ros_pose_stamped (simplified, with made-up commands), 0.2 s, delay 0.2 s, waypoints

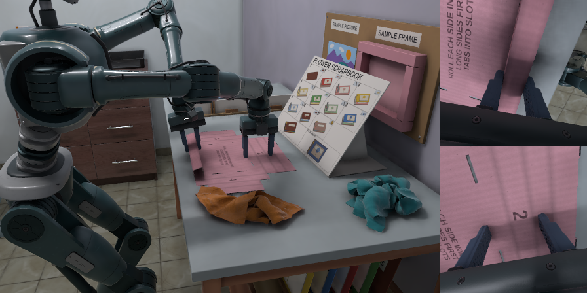R 573 -42 14, 0 1 -100, 100 -8 0, 70. L 375 29 30, 15 -2 -99, -98 9 -15, 29. Base. Camera 205 -1023 503, 22 89 -41, 97 -25 -2
right_pose: {position: {x: 0.5726, y: -0.0422, z: 0.0137}, orientation: {x: -0.734, y: -0.679, z: -0.006, w: 0.003}}
right_gripper: {position: 0.0699}
left_pose: {position: {x: 0.3746, y: 0.0292, z: 0.0299}, orientation: {x: -0.673, y: 0.736, z: -0.058, w: 0.049}}
left_gripper: {position: 0.0294}
base: {forward: 0.0000, left: 0.0000, turn_left: 0.000}

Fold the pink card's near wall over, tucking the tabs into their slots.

right_pose: {position: {x: 0.5714, y: -0.0439, z: -0.0043}, orientation: {x: -0.731, y: -0.682, z: -0.004, w: 0.001}}
right_gripper: {position: 0.0700}
left_pose: {position: {x: 0.3819, y: 0.0293, z: 0.0073}, orientation: {x: -0.678, y: 0.735, z: 0.004, w: -0.004}}
left_gripper: {position: 0.0269}
base: {forward: 0.0004, left: 0.0006, turn_left: 0.000}
